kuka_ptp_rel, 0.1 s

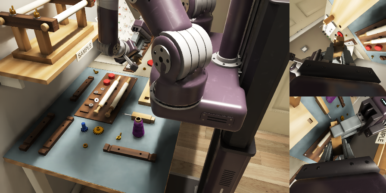R joints 46 43 7 133 -113 -43 92, 304 -237 223, 24 66 -71, 35 62 70, 32. L joints -39 46 20 106 -70 -51 55, 284 -207 212, -20 -79 -59, 77 25 -59, 27. Torso joints 828. Base. Camera 24 639 700, 19 -76 -63, -97 -26 1

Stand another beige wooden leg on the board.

R: PTP_REL {A1 0.10, A2 0.03, A3 0.02, A4 -0.01, A5 -0.10, A6 0.02, A7 -0.01}
R: GRIP(0.3)
L: GRIP(17.1)
